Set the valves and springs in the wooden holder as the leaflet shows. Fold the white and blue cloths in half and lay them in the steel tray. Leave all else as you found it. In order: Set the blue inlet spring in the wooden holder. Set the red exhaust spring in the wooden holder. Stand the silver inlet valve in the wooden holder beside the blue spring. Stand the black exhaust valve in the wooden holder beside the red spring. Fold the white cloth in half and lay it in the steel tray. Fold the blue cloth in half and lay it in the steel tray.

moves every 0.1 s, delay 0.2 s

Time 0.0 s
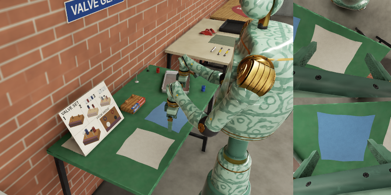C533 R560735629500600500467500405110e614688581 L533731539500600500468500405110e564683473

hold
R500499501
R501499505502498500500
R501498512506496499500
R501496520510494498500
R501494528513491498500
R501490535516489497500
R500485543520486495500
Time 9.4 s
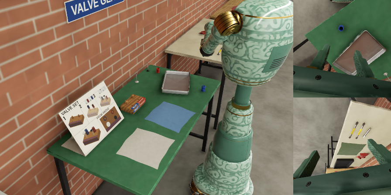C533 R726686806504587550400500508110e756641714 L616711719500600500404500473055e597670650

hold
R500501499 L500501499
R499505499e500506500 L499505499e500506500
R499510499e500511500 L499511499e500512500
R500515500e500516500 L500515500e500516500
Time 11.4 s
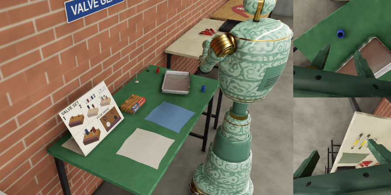C533 R726721806504587550400500508110e757674715 L616746719500600500404500473055e596705650

R500519500e501518501 L500519499e499521501
R500520500e501518501 L500519500e496520502
R500519499e501518501 L500519500e494520502
R500518499e501518501 L500518500e494520502
R500520500e501518501 L500520499e494520502
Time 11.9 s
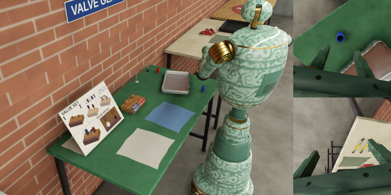C533 R726733806504587550400500508110e757684715 L616758719500600500404500473055e595717651

R500519500e501517501 L500519499e496520502
R500517499e502516501 L499518500e499521501
R500517499e502516501 L499518500e500522501
R500516500e502515502 L500517499e500522502
R500513500e503513502 L500513499e500521502
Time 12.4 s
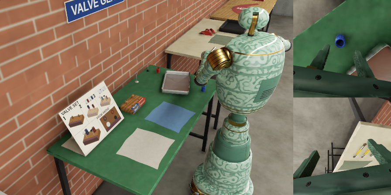C533 R726744806504587550400500508110e758693716 L616769719500600500404500473055e593728652

R500507499e502508501 L500507500e500514502
hold
hold
hold
hold
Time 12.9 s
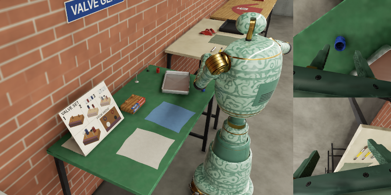C533 R726746806504587550400500508110e759697716 L616772719500600500404500473055e593734652

R500501500
L500501499
L501505500
L502510502500501500500
L501516502
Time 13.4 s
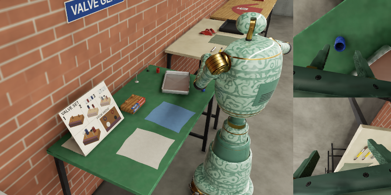C533 R726747806504587550400500507110e759697716 L616773719500600500404500473055e593734652

L502521501
L501523500
L500521500
L500516500
L500510500
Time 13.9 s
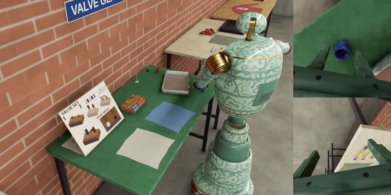C533 R726747806504587550400500508110e759697716 L617784720500600500403500474055e593735652

L500505499
hold
hold
hold
L500500500500500500463
hold
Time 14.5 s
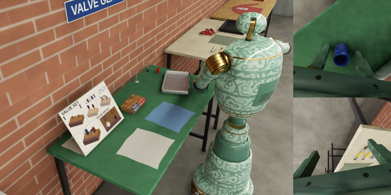C533 R726747806504587550400500508110e759697716 L617787720500600500403500474055e593735651

hold
hold
L500498500
L500494500
L500489500
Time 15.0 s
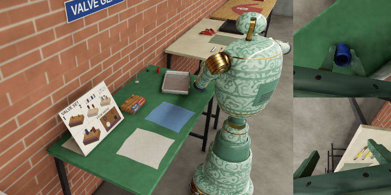C533 R726747806504587550400500507110e759697716 L617787720500600500403500474029e593735652

L499481499
L496474498501500500500
L487475495504499500500
L476479492508499500500
L466485489511498500500
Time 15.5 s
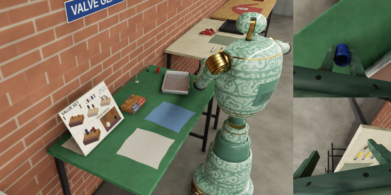C533 R726747806504587550400500507110e759697716 L614776719500600503404501473029e591736650

L458490486513497500500
L454492485514497500500
L453492485515497501500
L454492485515497501500
L454492485515497500500
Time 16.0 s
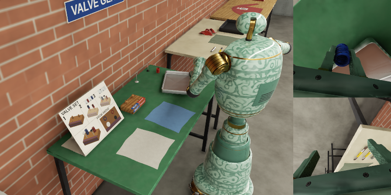C533 R726747806504587550400500507110e759697716 L594770714500597526405508470029e573742631

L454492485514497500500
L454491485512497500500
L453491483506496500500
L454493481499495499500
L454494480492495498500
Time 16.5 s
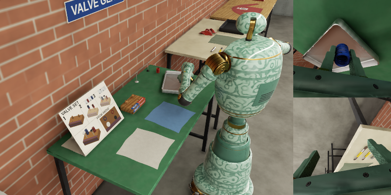C533 R726747806504587550400500507110e759697716 L566765705498587549407516467029e558739609

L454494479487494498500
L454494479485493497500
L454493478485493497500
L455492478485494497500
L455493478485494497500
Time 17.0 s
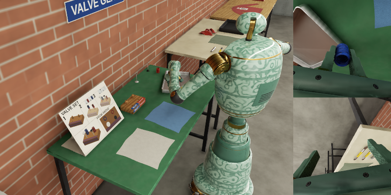C533 R726747806504587550400500507110e759697716 L543762695497595531412512455028e545728608

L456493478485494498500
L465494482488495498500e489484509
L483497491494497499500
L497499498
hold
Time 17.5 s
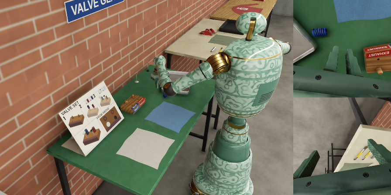C533 R725747806504587550400500507110e759697716 L521759685500600507417504444018e537719612

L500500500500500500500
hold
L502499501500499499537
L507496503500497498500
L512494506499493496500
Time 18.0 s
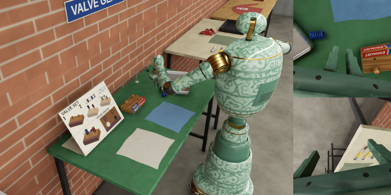C533 R726747806504587550400500507110e759697716 L521759685500600506417503444020e537719612

L518491510498489494500
L522489513498487492500
L525488515498486491500
L526488516498486490500
L526490516499485490500
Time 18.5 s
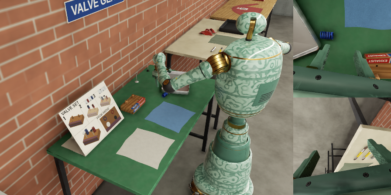C533 R726747806504587550400500508110e759697716 L530754690510599504430510429055e536715618

L526494515499485491500e504501513
L526499515498486491500
L525503516498485490500
L525505517498485490500
L525506516498486491500
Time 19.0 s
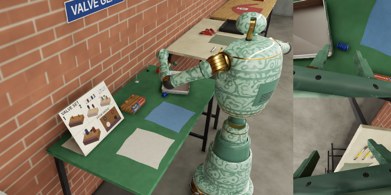C533 R726747806504587550400500508110e759697716 L544751698526596505455517412055e538715626

L526506515498486491500
L526506516499485491500
L525506516499485491500e512512507
L525505516499485491500e513513507
L525505517498485491500
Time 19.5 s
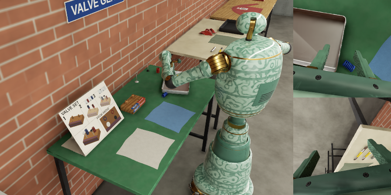C533 R726747806504587550400500508110e759697716 L560755708542590511488518402055e543719631

L524506517498486491500
L524506516499485491500
L525505516499485491500
L525505517499486491500
L525505517498485491500
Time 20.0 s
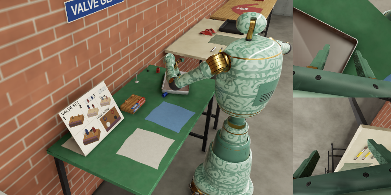C533 R726747806504587550400500508110e759697716 L574759717553582521519513403055e550725634

L524505517498485491500e517513503
L523505517499486491500
L522506515499486491500
L518504513499488493500
L513502509499492495500
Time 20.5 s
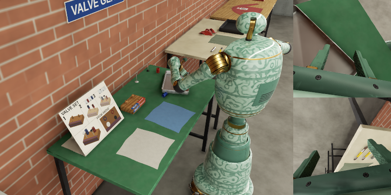C533 R726747806504587550400500508110e759697716 L586761726559574532544504410055e558731636

L507501505500495497500
hold
L501500499
L500500499
hold
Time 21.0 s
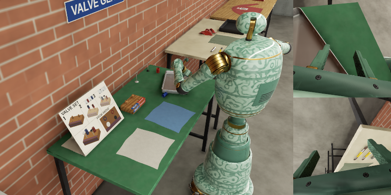C533 R726747806504587550400500507110e759697716 L591762729560570538554500416055e561733636

B501501504
B506506517
B512512533
B516517547
B519520558
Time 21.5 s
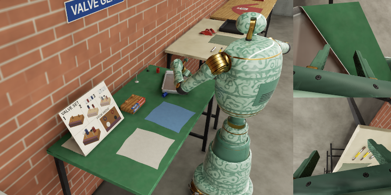C533 R713747810501587550400500502110e750697722 L583762726557571541558500419055e557733632

B521522563
B521522562
B519520557
B516517547
B511511532
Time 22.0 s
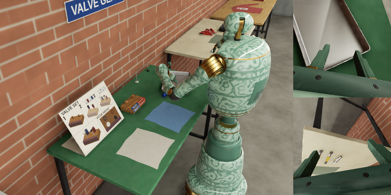C533 R658747820491587549402500482110e710697743 L548763711548571552574500432055e542733611

B505505514
hold
hold
hold
hold
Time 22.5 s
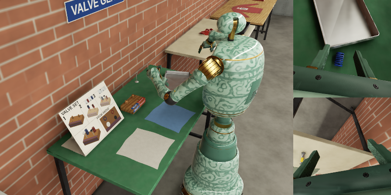C533 R638747821487587548403500474110e699697747 L537763703544571556579500438055e539733605

L500505499
L501512498
L501521498
L500528497500499500500
L501531496
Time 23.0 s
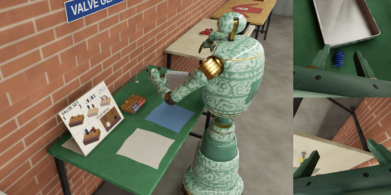C533 R638747821487587548403500474110e699697747 L537766703544571556579500438055e541734605

L501529497
L501526498
L500522499
L500517500
L500513500
